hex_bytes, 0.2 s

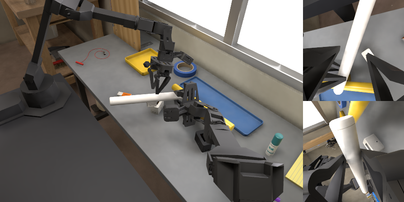R 82 565 640, -43 33 84, 2 93 -36, 29. L 11 533 645, -16 91 -38, -26 33 91, 56. Camera 677, -1 68 74, 100 1 0

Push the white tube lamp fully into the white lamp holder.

8547D583E842756726B78801800800800800800285
